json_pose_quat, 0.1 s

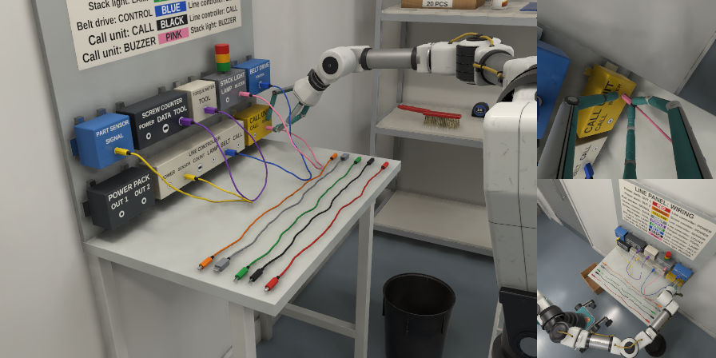R 838 -491 75, 72 2 -69, -69 -2 -72, 24, tips 0 -24 200, 9 13 199, -6 15 198. Base. Camera -56 759 584, 54 -73 -41, -81 -58 -4
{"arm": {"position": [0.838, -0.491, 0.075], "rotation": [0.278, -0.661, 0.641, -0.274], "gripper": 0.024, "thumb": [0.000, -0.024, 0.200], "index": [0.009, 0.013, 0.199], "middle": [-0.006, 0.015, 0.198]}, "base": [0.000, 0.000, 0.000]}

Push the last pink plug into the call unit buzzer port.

{"arm": {"position": [0.835, -0.490, 0.070], "rotation": [0.286, -0.659, 0.638, -0.278], "gripper": 0.019, "thumb": [0.000, -0.019, 0.200], "index": [0.013, 0.008, 0.200], "middle": [-0.012, 0.007, 0.199]}, "base": [0.000, 0.000, 0.001]}
